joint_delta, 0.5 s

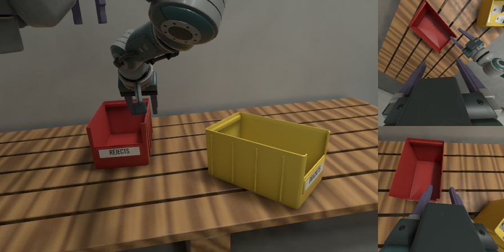R joints 55 15 -93 83 -155 41 -128, 411 63 276, 51 46 -73, 65 -76 -3, 44. L joints 87 35 -68 95 90 -111 60, 356 149 501, 0 0 -100, 0 -100 0, 80. Torso joints 29. Camera -76 -444 501, 74 56 -37, 58 -81 -5

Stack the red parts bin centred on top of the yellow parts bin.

R499500502501500501499500 L499499502499499498500500 T496
